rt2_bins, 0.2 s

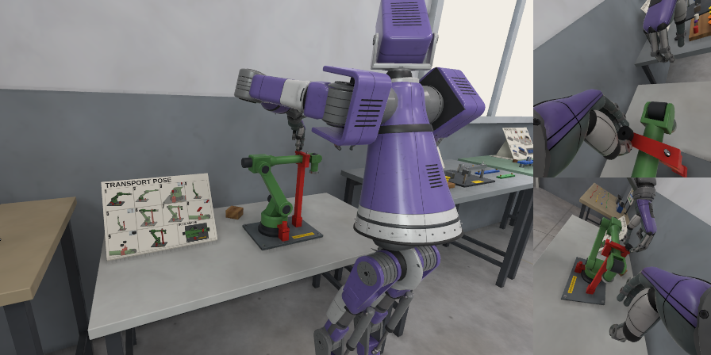R 453 -234 390, -2 -3 -100, 42 91 -3, 41, tips 15 19 124, 24 75 125, 6 75 126, -10 40 66. L 506 -4 394, 1 1 -100, -73 69 0, 20, tips 14 -30 124, 24 -66 126, 6 -64 125, -10 -41 57. Base. Camera -552 679 614, 86 -43 -29, -43 -90 4

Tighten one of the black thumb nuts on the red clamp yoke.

0 128 128 128 128 128 128 145 128 128 128 128 128 128 128 128 128 128 128 128 129 128 129 127 128 71 241 128 128 128 128 128 128 128 128 128 128 128 128 128 128 128
